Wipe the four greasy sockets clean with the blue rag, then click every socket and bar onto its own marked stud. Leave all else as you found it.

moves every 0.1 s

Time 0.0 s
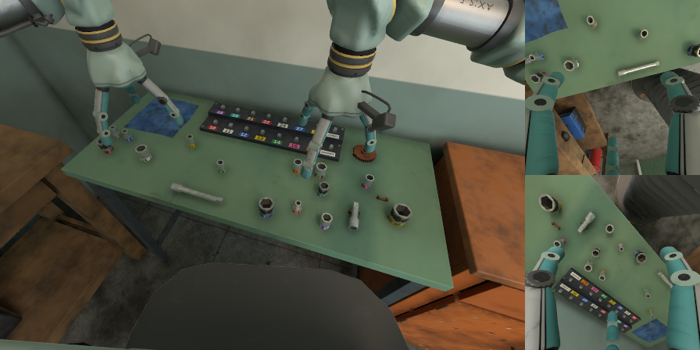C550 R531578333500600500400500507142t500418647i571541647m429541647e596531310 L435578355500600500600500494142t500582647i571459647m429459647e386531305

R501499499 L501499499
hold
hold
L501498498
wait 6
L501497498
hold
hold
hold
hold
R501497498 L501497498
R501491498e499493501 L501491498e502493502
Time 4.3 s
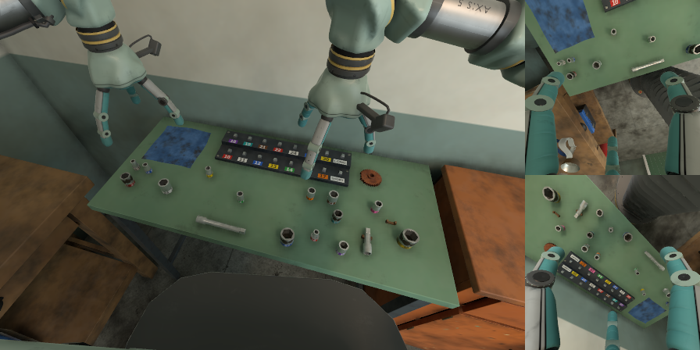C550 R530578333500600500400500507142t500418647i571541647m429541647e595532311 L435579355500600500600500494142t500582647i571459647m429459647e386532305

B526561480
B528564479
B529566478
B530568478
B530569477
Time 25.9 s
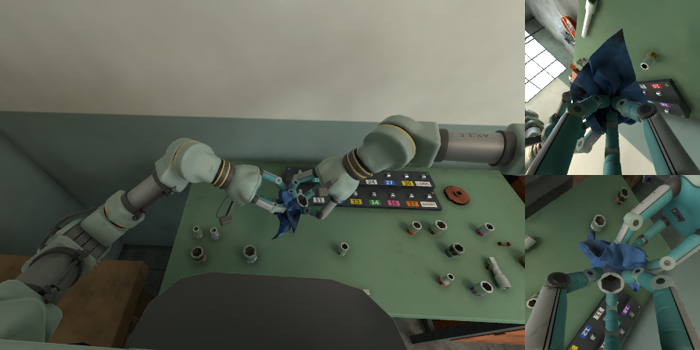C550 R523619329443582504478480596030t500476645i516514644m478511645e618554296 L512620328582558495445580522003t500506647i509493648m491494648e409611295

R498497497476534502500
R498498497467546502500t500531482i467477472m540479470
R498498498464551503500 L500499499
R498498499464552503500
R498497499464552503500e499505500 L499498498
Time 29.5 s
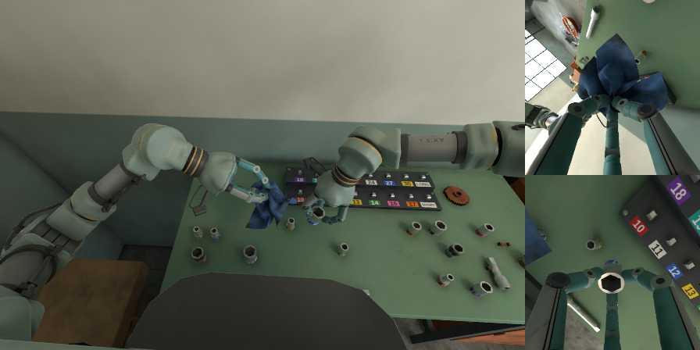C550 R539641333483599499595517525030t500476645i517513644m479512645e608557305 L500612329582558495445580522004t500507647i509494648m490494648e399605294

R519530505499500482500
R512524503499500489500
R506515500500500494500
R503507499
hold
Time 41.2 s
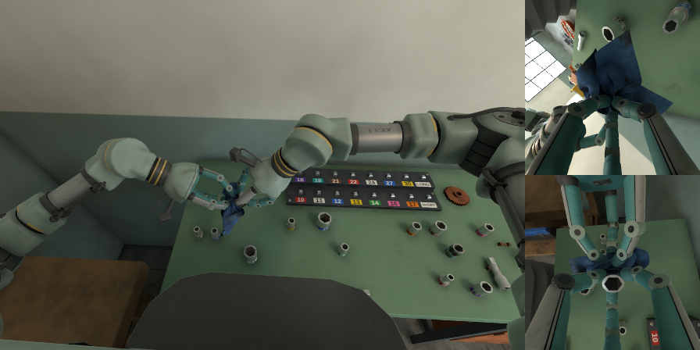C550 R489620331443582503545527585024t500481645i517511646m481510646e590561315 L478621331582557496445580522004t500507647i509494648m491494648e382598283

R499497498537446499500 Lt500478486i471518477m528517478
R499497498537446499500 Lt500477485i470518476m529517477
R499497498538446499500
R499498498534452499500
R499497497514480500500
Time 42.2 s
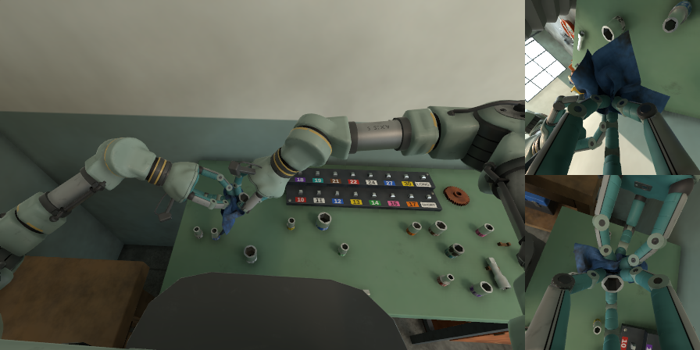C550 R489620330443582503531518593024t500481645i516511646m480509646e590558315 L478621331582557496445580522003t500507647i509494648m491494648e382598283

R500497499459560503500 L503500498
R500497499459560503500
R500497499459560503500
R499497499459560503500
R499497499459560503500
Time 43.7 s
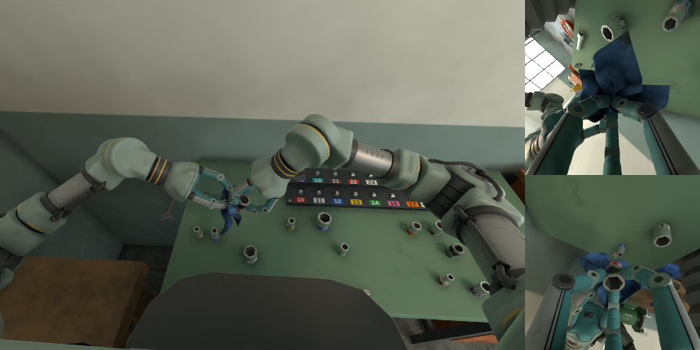C550 R489620330443582502481489403024t500481645i520509646m484512645e588586308 L478621331582557496445580522003t500507647i509494648m491494648e382598283

R499496500460560503500
R499496500460560503500
R499497500459560503500
R499497500459560503500 L502499497
R499498501459560503500 L502498497
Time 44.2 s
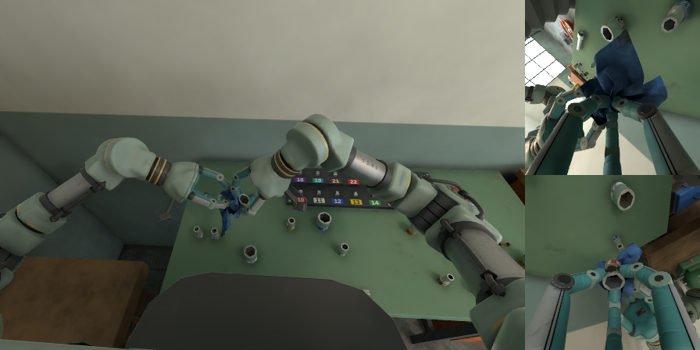C550 R489620330443582503422447466025t500480645i522507646m487512645e584596305 L478621331582558496445580522003t500507647i509494648m491494648e382598283

R499498500459560502500t500525486i465485477m527480478
R499498500463554502500i464485477
R500498499484524501500
R500497500508489501500
R500497500528461500500
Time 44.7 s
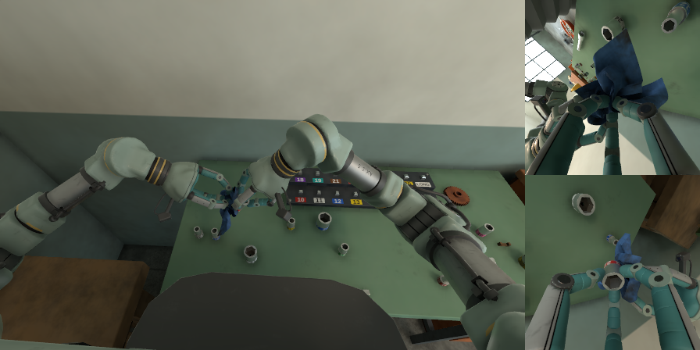C550 R489620330443582503418443512024t500480645i521508646m486512645e580602303 L478621331582557496445580522003t500507647i509494648m491494648e382597283

R500497500537448499500 L504499498
R499498499540444499500
R499497498540442499500
R499497498540442498500
R499497498540442498500 L503499499
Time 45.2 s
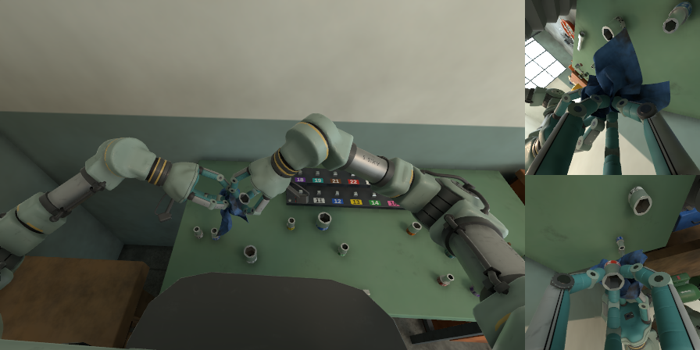C550 R489620331443582503442463428024t500480645i521508646m486511645e585593306 L478621331582557496445580522003t500507647i509494648m491494648e382598283

R499498498540442498500 L503499499
R499498497540442499500
R499498497540442499500 L503499499
R500497497538445499500 L502499499
R500497497528459499500 L498495499
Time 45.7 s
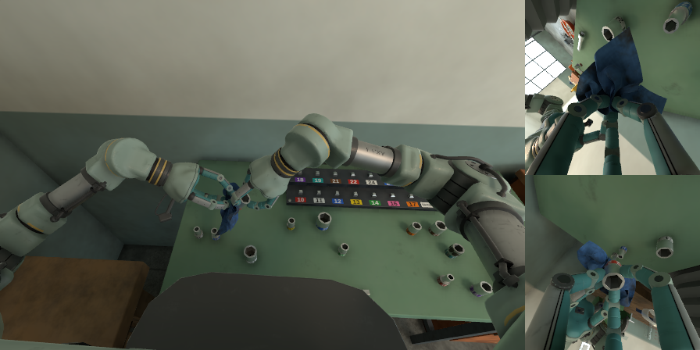C550 R489620331443582503513513402024t500480645i521508646m486512645e589584309 L478621331582557496445580522003t500507647i509494648m491494648e382598283

R499497497516476500500 L491490499
L479482500
L469476501t500479487i473517479m526516480
R501498499 L468476501t500485492i480513487m519512487
L474480500t500488494i484511490m516510490
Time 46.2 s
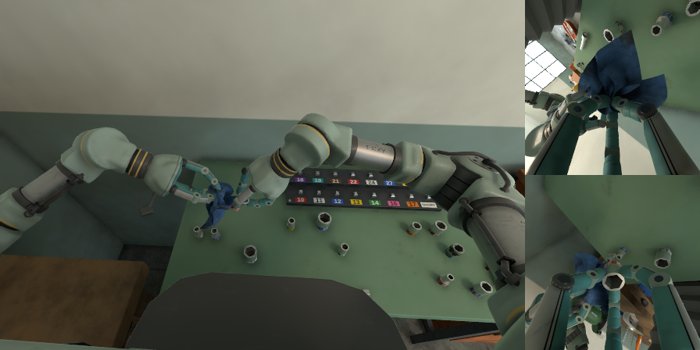C550 R488619330443582503526521406024t500480645i521508646m486512645e589581310 L469614332582557496445580522004t500507647i509494648m490494648e377592281

L486488499
L494493499
hold
hold
hold
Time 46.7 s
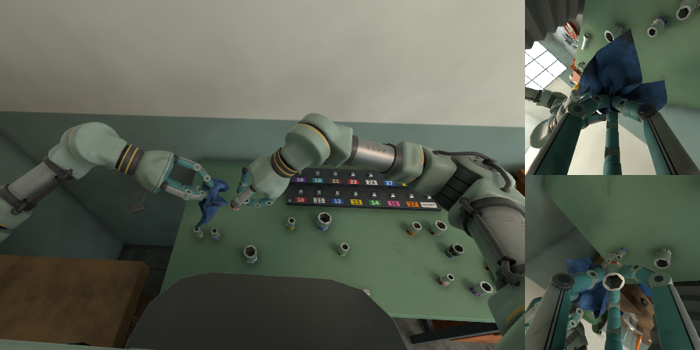C550 R488619330443582503526521406024t500480645i521508646m486512645e589581310 L466612332582557496445580522004t500507647i509494648m490494648e375590279

hold
hold
hold
hold
hold
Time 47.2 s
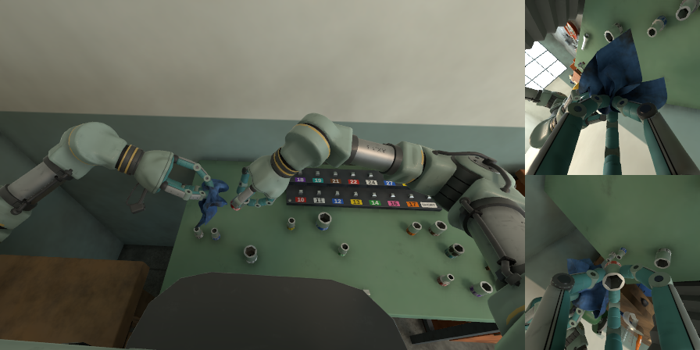C550 R488619330443582503526521406024t500480645i521508646m486512645e589581310 L466612332582557496445580522004t500507647i509494648m490494648e375590279

hold
R502498499
R509498499500500498500
R520498499500500496500
R539499499500500492500
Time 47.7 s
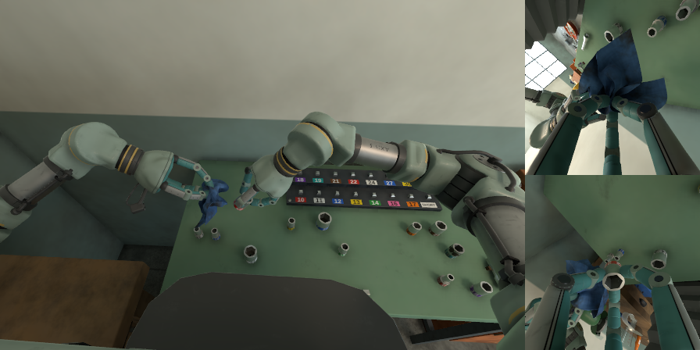C550 R491619330445583503527521406024t500480645i521508646m486512645e590580310 L466612332582557496445580522004t500507647i509494648m490494648e375590279

R555499500500500488500
R568499500500500485500
R573498501500500484500
R575499501499500483500
R575499501499500483500
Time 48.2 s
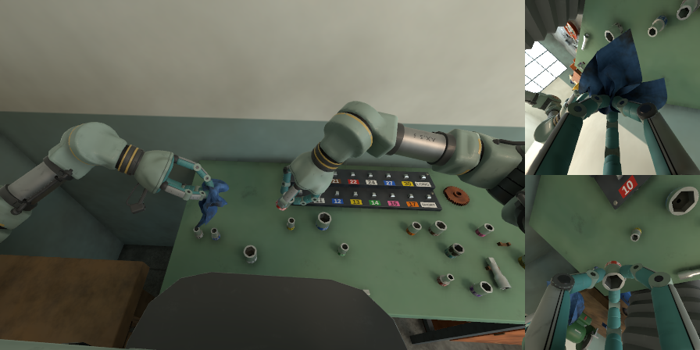C550 R518620331463593503530515406024t500480645i521508646m486512645e605570305 L466612332582557496445580522004t500507647i509494648m490494648e375590280

R574499501499500483500
R574499500499501483500
R574499500499501483500
R575499500500500483500
R575499501500500483500
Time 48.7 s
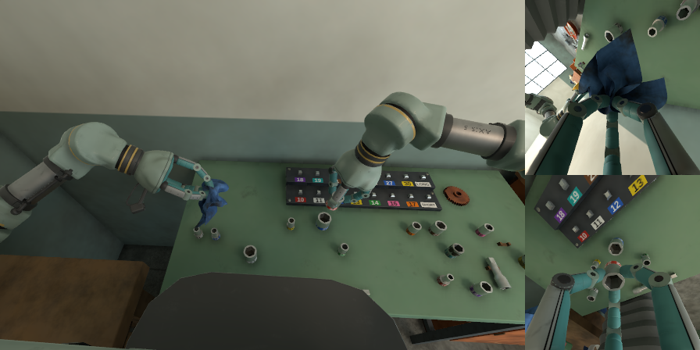C550 R549620332485599502532507406024t500480645i521508646m486512645e618560297 L466612332582557496445580522004t500507647i509494648m490494648e375590279

R573502501500500484500
R561514501499500486500
R547530500499500489500
R528545500
R514554500
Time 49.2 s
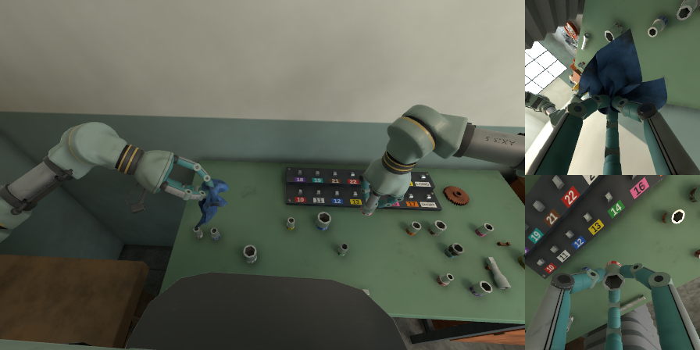C550 R570631332501600500533500405024t500480645i521508646m486512645e624557290 L466612332582557496445580522004t500507647i509494648m490494648e374590280

R504557499
R500554499 L500499499
R499544498
R499531498
R500516499
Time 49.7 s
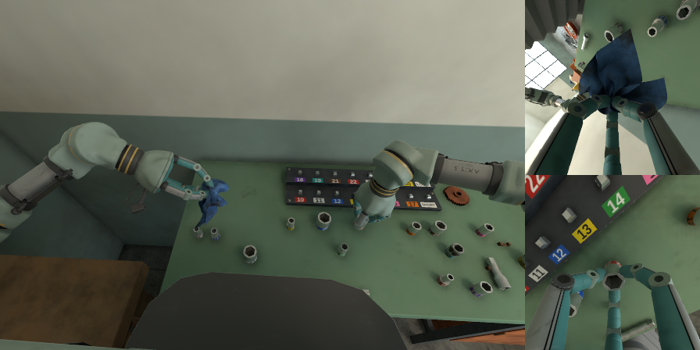C550 R571650332502600500533500405024t500480645i521508646m486512645e622569289 L466612332582557496445580522004t500507647i509494648m490494648e375590280

R500506499
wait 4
R500499499
hold
hold
R500500499t500513494i481491491m515489491 L501499498500501507500
Rt500501500i499500500m501500500 L502500498501501516500
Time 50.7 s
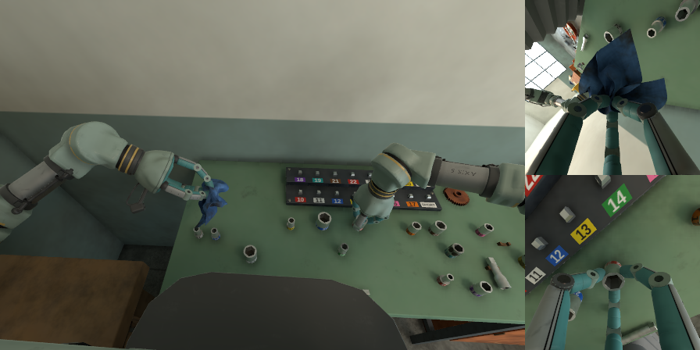C550 R571651333502600501533500405025t500480645i521508646m485512645e622570290 L466613332580560495443579522004t500507647i509494648m490494648e375590280

R500499499t500498500i501501500m499501500 L503502498501501533500
R500496499t500497500i502501500m498501500 L505504498502501547500
R501489499t500497500i502501500m498501500 L506505499503500558500t500487493i482511489m517510489
R501481498t500492500i506505500m491504500e502486502 L506505500504500560500t500484491i479513486m520512486
R502478496t500487501i510509500m486506501 L504503501505499552500t500482490i477514484m522513485
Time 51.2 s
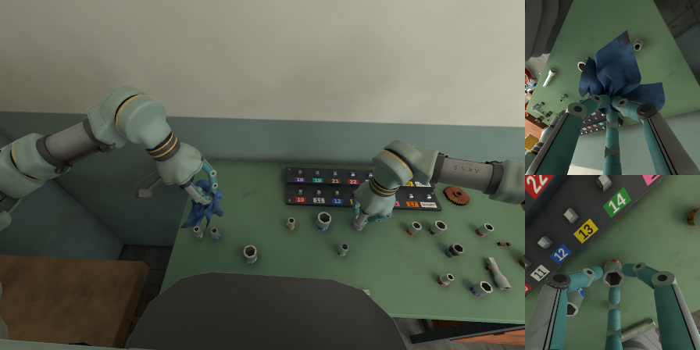C550 R570647332502600501533500406038t500473646i526511647m480515646e622568290 L467616331527596497407526525004t500507647i509494648m490494648e386576302

R502480490i508508500m487505501 L501501500504499538500t500480488i475516481m525515482
R504481477t500492501m491503501 L499500499503499523500t500478487i472517479m527516480
R505481464t500497500m495501500 Lt500484491i479513486m521512486
R507480455500500501500 Lt500488494i484511490m516510491
R508481453t500499500i500501500
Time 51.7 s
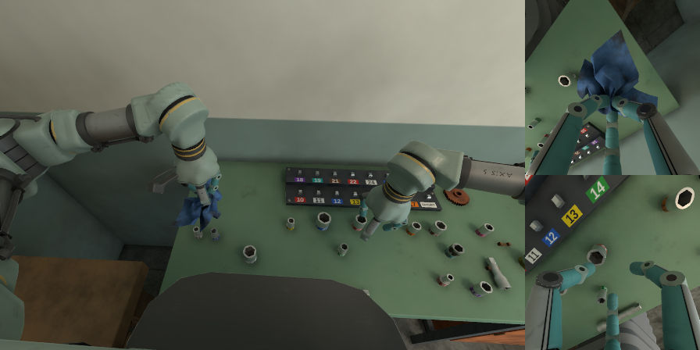C550 R572640321501600501533501405058t500463647i533518647m468519647e627563284 L466617331500600500403499525004t500507648i509494648m490494648e398566315

R507484460 Lm516510490
R505488471
R503493483499500500500
hold
hold
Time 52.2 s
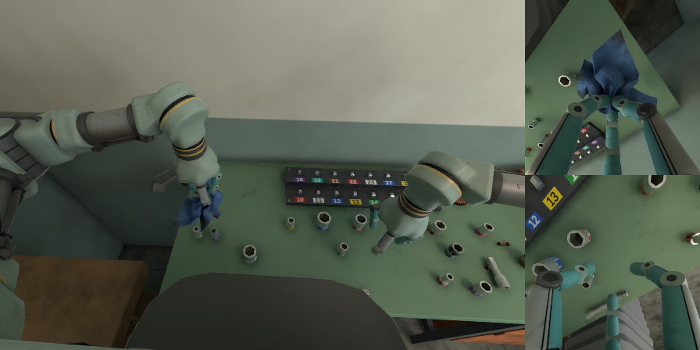C550 R574637312500600501533500405059t500463647i532519647m468519647e632561277 L466617332500600500403500525004t500507648i509494648m490494648e398566315

hold
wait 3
L499499499
L498499499
hold
hold
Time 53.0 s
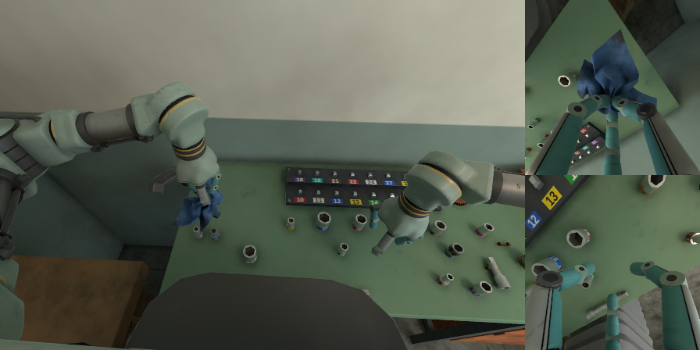C550 R574637312500600500533500405059t500463647i532519647m468519647e632561277 L465617332500600500403500525004t500507648i509494648m490494648e398566315

hold
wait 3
B500497500
B500489500
B501476500
B501463501
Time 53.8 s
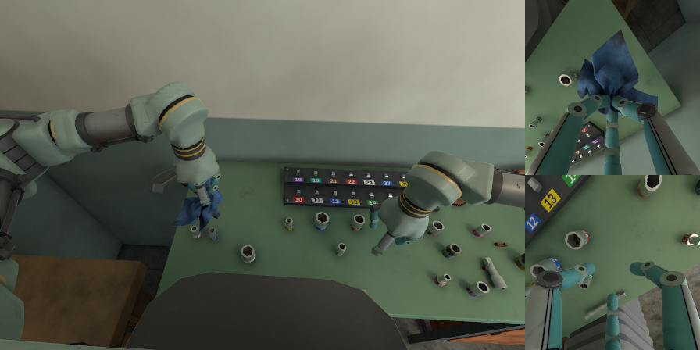C550 R575636312501600500533500405059t500463647i532519647m468519647e635561277 L466617332500600500403500525004t500507648i509494648m490494648e401566314

B501452501
B501444501
B501439500
B501437501
B501439501
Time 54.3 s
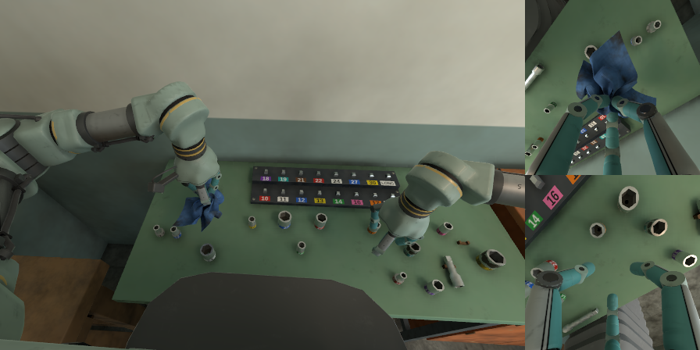C550 R574637312500600500533500405059t500462647i532519647m468519647e635561277 L465617332499600500403499525004t500507648i509494648m490494648e400566314

B502443501
L497499499 B501451500
B501461500
B500473500
B500485500
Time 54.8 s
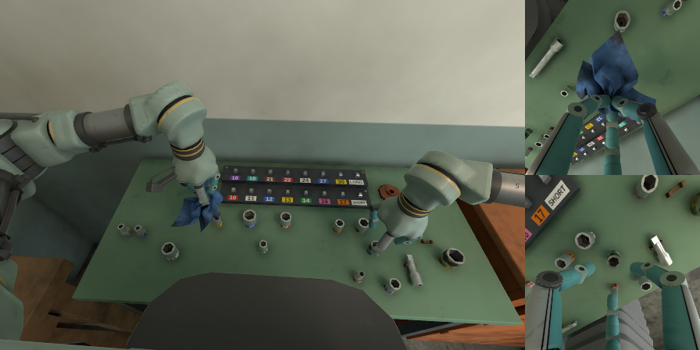C550 R573637312500600500533500405059t500462647i532519647m468519647e630561277 L464617332499600500403499525004t500507648i509494648m490494648e395566314

hold
hold
hold
hold
hold
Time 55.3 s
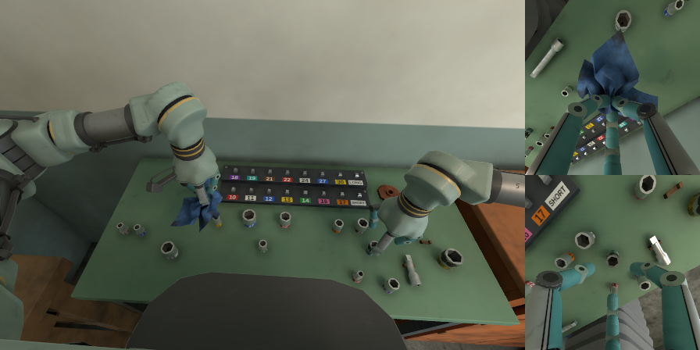C550 R575636312501600500533500406059t500462647i532519647m468519647e634561277 L466617332500600500403500525004t500507648i509494648m490494648e399566314

hold
hold
hold
hold
hold
